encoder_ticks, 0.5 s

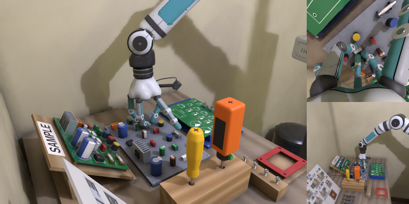R joints 6 56 76 6 50 -31, 692 -43 19, -3 8 -100, 93 36 0, 18, tips 0 -17 147, 113 -37 129, 10 14 146, -10 13 146, -113 -37 129. Torso joints 714. Base. Camera 790 604 420, -16 -88 -45, -98 19 -3
2114,2689,2912,2117,2616,1699,18,0,-17,147,113,-37,129,10,14,146,-10,13,146,-113,-37,129,714,0,0,2048

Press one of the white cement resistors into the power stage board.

2113,2691,2912,2117,2615,1700,0,0,-9,144,112,-37,130,6,8,145,-6,8,145,-112,-37,130,714,0,0,2048
